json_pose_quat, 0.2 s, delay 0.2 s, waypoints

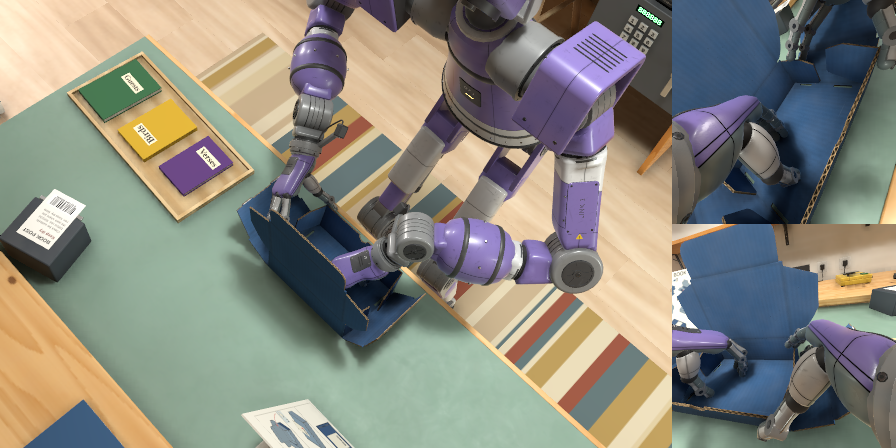R 377 -83 798, 18 69 -70, 98 -10 15, 96, tips 15 -21 117, 21 107 123, 10 113 120, -12 107 121. L 396 51 752, 1 0 -100, -82 57 -1, 52, tips 15 -13 125, 21 -79 126, 4 -81 126, -13 -80 122. Base. Camera 961 435 2167, -40 -30 -87, -70 71 7
{"right": {"position": [0.377, -0.083, 0.798], "rotation": [0.202, -0.665, -0.638, -0.331], "gripper": 0.096, "thumb": [0.015, -0.021, 0.117], "index": [0.021, 0.107, 0.123], "middle": [0.010, 0.113, 0.120], "ring": [-0.012, 0.107, 0.121]}, "left": {"position": [0.396, 0.051, 0.752], "rotation": [0.003, -0.462, 0.887, -0.002], "gripper": 0.052, "thumb": [0.015, -0.013, 0.125], "index": [0.021, -0.079, 0.126], "middle": [0.004, -0.081, 0.126], "ring": [-0.013, -0.080, 0.122]}, "base": [0.000, 0.000, 0.000]}

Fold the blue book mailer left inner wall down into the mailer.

{"right": {"position": [0.379, -0.084, 0.791], "rotation": [0.214, -0.672, -0.634, -0.316], "thumb": [0.015, -0.011, 0.121], "index": [0.021, 0.099, 0.125], "middle": [0.004, 0.106, 0.124], "ring": [-0.012, 0.103, 0.122]}, "left": {"position": [0.395, 0.052, 0.739], "rotation": [0.000, -0.462, 0.887, 0.003], "gripper": 0.048, "thumb": [0.017, -0.018, 0.125], "index": [0.021, -0.081, 0.125], "middle": [0.004, -0.082, 0.126], "ring": [-0.013, -0.081, 0.122]}}
